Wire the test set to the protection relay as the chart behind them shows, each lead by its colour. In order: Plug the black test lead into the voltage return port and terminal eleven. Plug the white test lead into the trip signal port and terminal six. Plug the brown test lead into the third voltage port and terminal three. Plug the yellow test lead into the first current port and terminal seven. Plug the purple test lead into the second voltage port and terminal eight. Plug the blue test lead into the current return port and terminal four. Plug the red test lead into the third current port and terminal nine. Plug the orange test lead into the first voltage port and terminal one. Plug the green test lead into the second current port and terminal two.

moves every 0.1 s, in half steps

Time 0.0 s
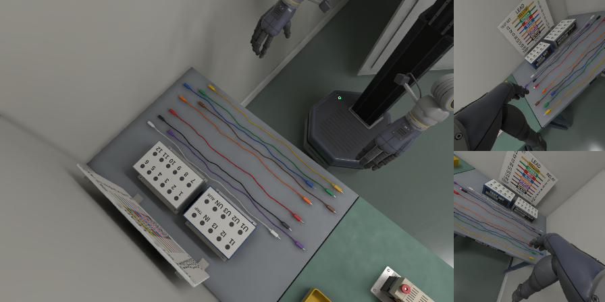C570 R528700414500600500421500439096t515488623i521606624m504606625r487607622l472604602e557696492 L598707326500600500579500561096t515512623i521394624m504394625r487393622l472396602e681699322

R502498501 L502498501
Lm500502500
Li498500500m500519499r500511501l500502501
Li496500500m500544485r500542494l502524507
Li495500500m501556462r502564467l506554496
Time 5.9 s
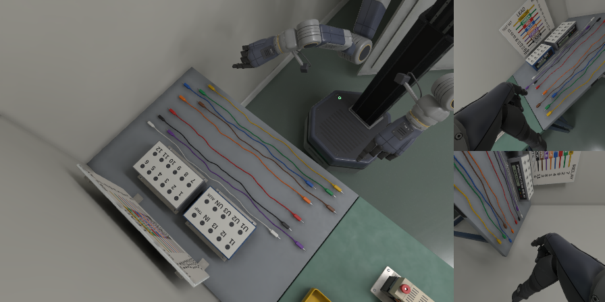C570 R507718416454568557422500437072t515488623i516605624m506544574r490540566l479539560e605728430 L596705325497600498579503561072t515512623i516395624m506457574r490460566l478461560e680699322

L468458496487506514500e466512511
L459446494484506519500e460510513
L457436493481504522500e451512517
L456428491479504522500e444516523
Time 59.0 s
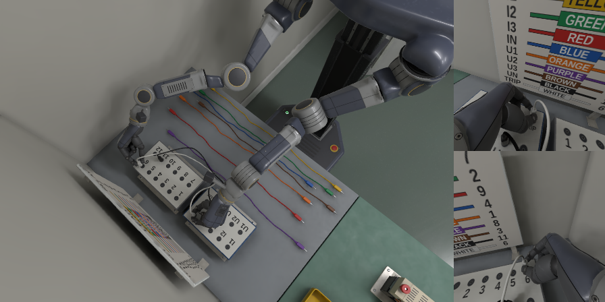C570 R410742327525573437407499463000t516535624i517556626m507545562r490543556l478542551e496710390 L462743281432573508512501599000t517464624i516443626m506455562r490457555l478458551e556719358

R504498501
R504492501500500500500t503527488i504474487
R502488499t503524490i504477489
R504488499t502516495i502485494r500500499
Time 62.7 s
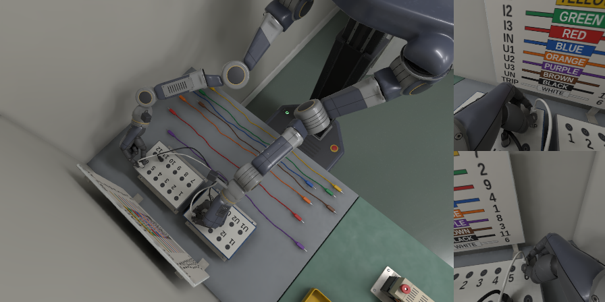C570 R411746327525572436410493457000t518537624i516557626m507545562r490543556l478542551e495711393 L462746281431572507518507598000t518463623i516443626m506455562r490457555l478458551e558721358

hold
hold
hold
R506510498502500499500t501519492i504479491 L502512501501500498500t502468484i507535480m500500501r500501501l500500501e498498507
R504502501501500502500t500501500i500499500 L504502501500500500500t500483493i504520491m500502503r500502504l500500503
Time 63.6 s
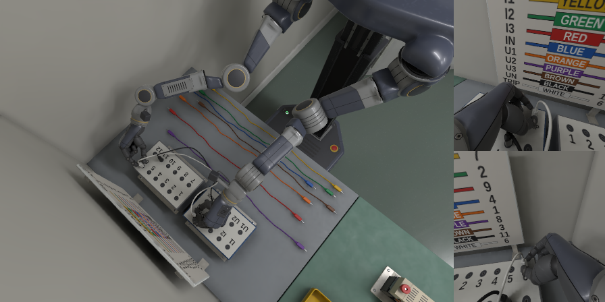C570 R410745328524573436410492457004t518534624i516560626m507545562r490543556l478542551e496712392 L463744281431572507517507598006t516468624i515438625m506457572r490459562l478460556e558722360

R507448519513498509500t498495500m500499507r500497503l501497503e505482486 L528450503493504487500t499503500i500498500m500500502r500500502
R511452518523494517500t498497500i499503500m500499505r500498506l500499504 L528452505487506474500t501500500l500500502
R515456519528494520500i499500500m500498505r500499504l501499503 L532456504485508467500t501499500i500501500r500500502
R518460522530494521500t499500500m499500505r500500503l501500506 L540460502485508467500
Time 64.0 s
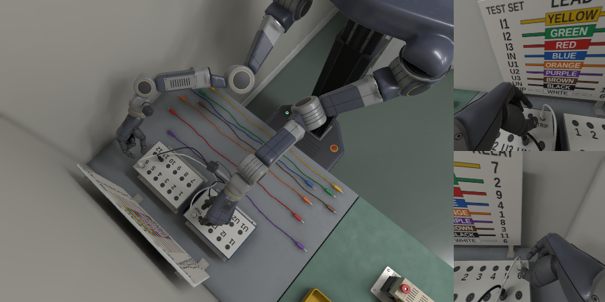C570 R412734333516585451413489452009t516530624i515565625m507543569r490541561l478540555e499710388 L471734282447585502524512596009t515471624i515436625m506457574r490459565l478460559e556719361

R526460526530492521500i500499500r500500502 L549462504485508467500r500501501l501501501
R529462534528492522500m500501504r500500502 L557462506487510466500r500501501
R535466538528494522500r500500502 L568464509487510466500
R540470541530494521500m500500502r500500502 L577468509485508467500
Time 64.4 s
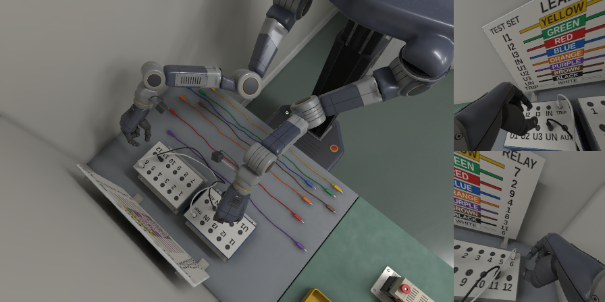C570 R418726341503596471417486445009t515529624i515564625m507543573r490540564l479540559e505713385 L485726283471595495534515593009t515470624i515436625m507457574r490460566l479461559e556718361

R546474548530494521500r500500502 L585476511485508467500
R549480553530494519500r500500502e532526496 L592480511485508467500
R550486555528494520500 L600488511488508468500e513524511
R552490557527492518500 L602492512488508468500
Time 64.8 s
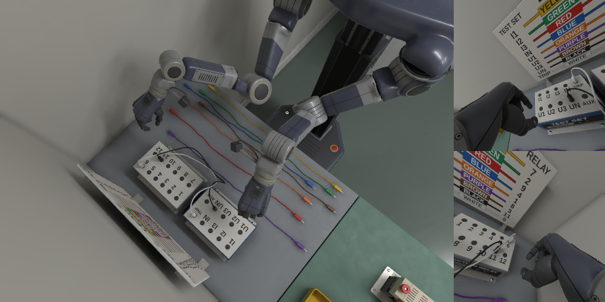C570 R427723354488599493422486439009t515529624i515564625m506543574r490540566l479540559e513719385 L506722285494599486543516589009t515470624i515436625m507457574r490460566l479461559e558723363

R554498558527494518500 L604498512488508468500
R553504559527494518500l500499500 L604504512488508470500
R553512559525494516500 L604512512489508472500
R554516558525494516500 L602518512489506472500
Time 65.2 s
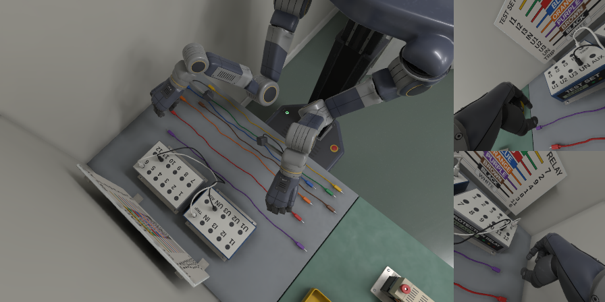C570 R438724368474596511427488433009t515529624i515564625m506543574r490540566l479539559e520730390 L530724287514596476552513585009t515470624i515436625m507457574r490460566l479461559e565732365

R553522559525494516500 L602522512489506472500
R552528557525496516500e544552542 L602526512489506472500
R552534555525496516500 L600534511489506472500
R552540555525496516500 L596540512489508472500
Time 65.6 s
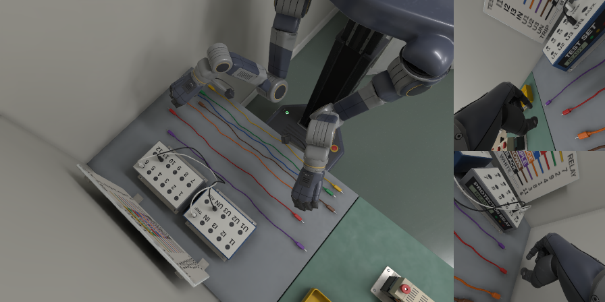C570 R449730381461588527431492428009t515529624i515564625m506543574r490540566l479539559e530743400 L552730289532588466558510581009t515470624i515436625m507457574r490460566l479461559e577744367

R549548553525494516500 L592548511489508472500
R546556550525494516500 L588556512488506470500
R541568545525496518500 L579568510486506471500
R537578538525496518500 L568578509486506471500
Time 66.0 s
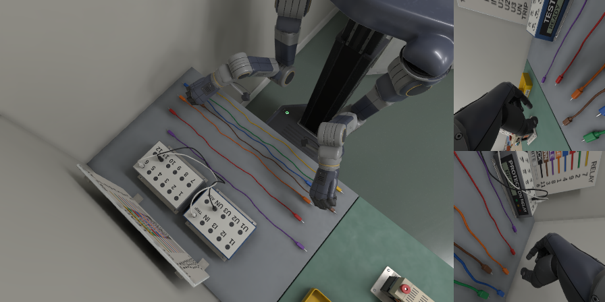C570 R458743392448575541435497424009t515529624i515564625m506543574r490540566l479539559e541755424 L571743291549575455564504577009t515470624i515436625m507457574r490460566l479461559e601755371

R528580530520496513500 L551578507490506478500
R518574520515496509500 L535574505494504485500
R509560510507498504500 L518560504498502492500
R503542505 L507542502
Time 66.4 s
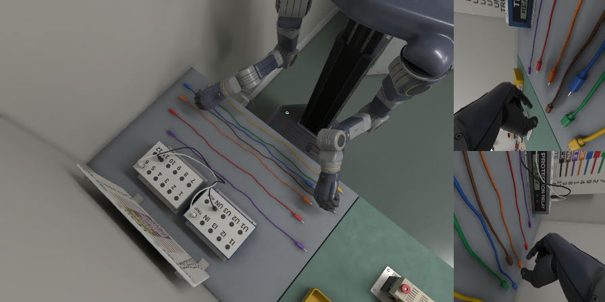C570 R461757395443568547436500423009t515529624i515564625m506543574r490540566l479539559e546757447 L578756292555568451566500575009t515470624i515436625m507457574r490460566l479461559e623757375

R502522501 L502522501
hold
hold
hold
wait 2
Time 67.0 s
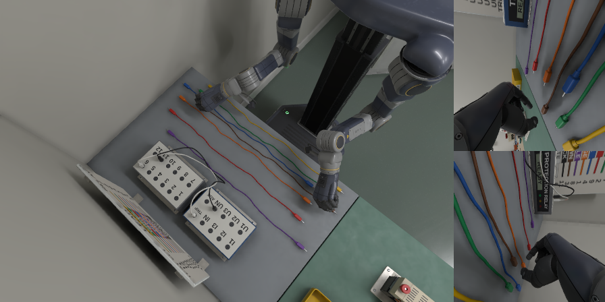C570 R461760395443568547436500423009t515529624i515564625m506543574r490540566l479539559e546757449 L578759292554568451567500575009t515470624i515436625m507457574r490460566l479461559e625757375

R499498502 L498498501
hold
hold
hold
R502512499500502500500 L501514504500502500500
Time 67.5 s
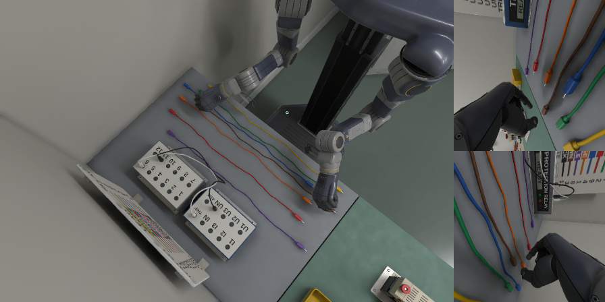C570 R461759396443568547436500423009t515529624i515564625m506543574r490540566l479539559e546757449 L578759292554568451567500575009t515470624i515436625m507457574r490460566l479461559e625757375

R504524499500504500500 L499526504500506500500
R504526501 L499530504
R502526501500502500500 L501528502500502500500
R502522501 L502522501
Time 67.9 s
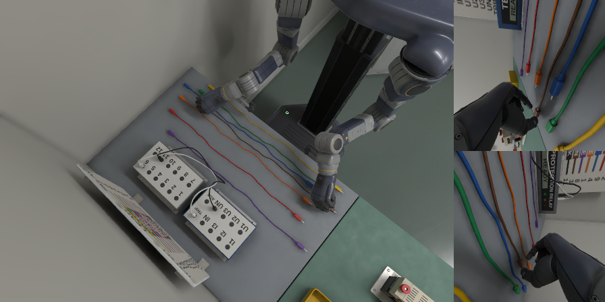C570 R462765395445568548434500424009t515529624i515564625m506543574r490540566l479539559e546757451 L577765292553568450569500573009t515470624i515436625m507457574r490460566l479461559e629757375

R502516501 L502514501
R500510500 L501508502
R500506500 L501506502
hold
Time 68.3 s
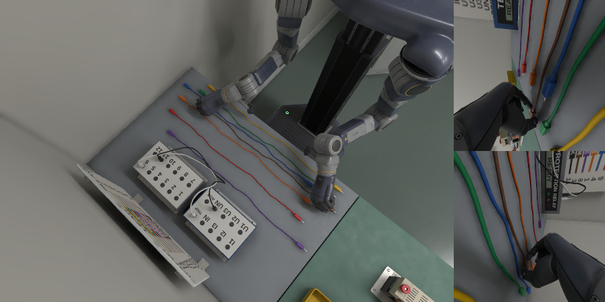C570 R461768395445568548434500424009t515529624i515564625m506543574r490540566l479539559e546757452 L577768292553568450569500573009t515470624i515436625m507457574r490460566l479461559e631757375

Rt501505499i501493498
Rt501513497i502486496m500500497r500500497l500501498
Rt503521493i504479492l501500497
Rt503522491i504479491m500500497 Lt501496500i501504500
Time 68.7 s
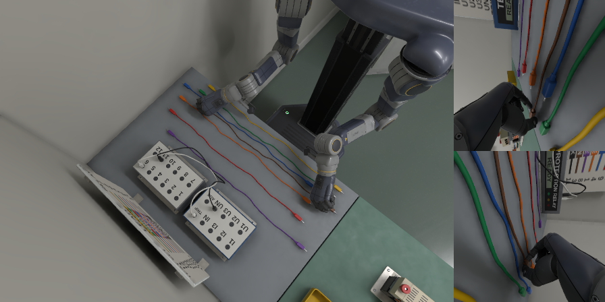C570 R461768395445568548434500424000t515535623i516558624m506543572r490540564l479539558e546757452 L577768292553568450569500573009t514470624i515436625m507457574r490460566l479461559e631757375

Rt503527487i505473486m500500497r500500497l501501497 Lt501495500
R502502501t503526488m500500497l500500498 Li501505500
Rt504527488i506472486m500500497r500500497l500500498 Lt501495500i501506500
Rm500500497r500500497l500500498 L502504501t500496500i501506500
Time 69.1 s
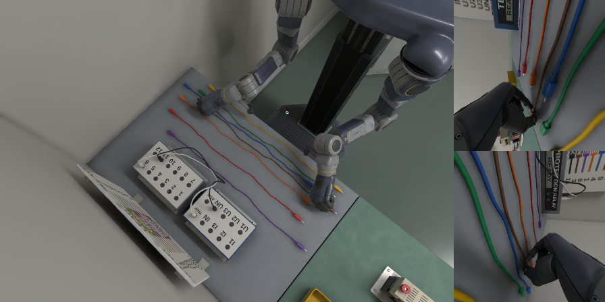C570 R461768395444568548434500425000t515537622i516557624m506543569r490540561l479539555e546757452 L577768292553568449569500573003t515466624i515438626m507457574r490460566l479461559e631757375

Rm500500497l500501498 Lt500496500i501507499
Rt504527487i506472485m500500497r500501497l500501498 Lt500500499i501507499
Lt502488496i503516495m500500499r500500499l500500499
Rm500501497l500501498 Lt503475489i505528487m500500497r500500497l500500497
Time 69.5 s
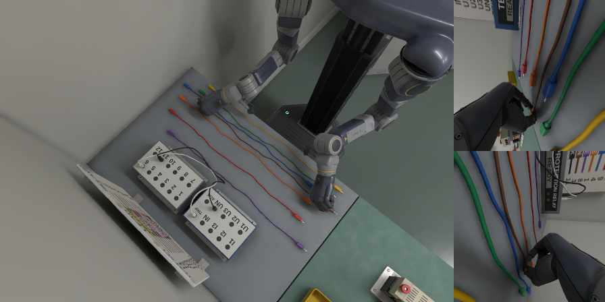C570 R462768395444568548434500424000t515537623i516557624m507544565r491541557l479540552e546757452 L577768292553568449569501573000t515464624i515440627m507457574r490460566l479461559e631757375

Rr499501499 Lt505466483i508536480
Lm500500497r500500497l501500497
Lm500500497r500500497l501499498
R501498502r500502499l500501500 L502500501m500500497l501499498
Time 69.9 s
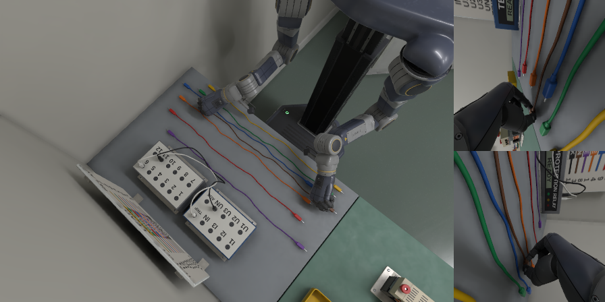C570 R462768395444568548434500424000t515537622i516557624m507545563r490542557l478541551e546757452 L577768292553568449569501573000t515462624i516442626m507457571r490460563l479461556e631757375

R502478501 L501482502m500500497r500500497l500500498
R501454498t504524489i505475487 L499458502499500502500m500500497r500500497l500500498
R500432492492500502500t503516494i503482492m500501499l500500499 L491432506491500513500t503474488i505528486m500500497l500500498
R501420487485500504500t502509497i502489496r500500499 L484418508486500524500t502482493i504521491m500500497r500499497l500499498
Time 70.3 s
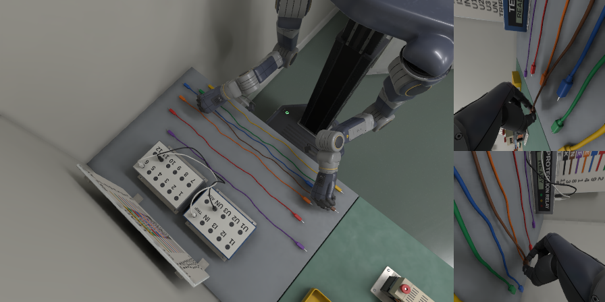C570 R461759394444569546435498424000t515537623i516557624m507545563r490543556l478542551e546757447 L576759293550569448569505572000t515462624i516442626m507456566r490460559l479460553e628757375

R499418482480502503500 L477418508483500529500t502486495i503518493m500500497l500499498
R494422477478502504500 L471424508481498532500
R490432471478502502500l500500501 L466434505486496533500t503485495m500499498r499499499l500499499
R489440468477502498500t502512497i502487496 L462440504488496534500i502517493
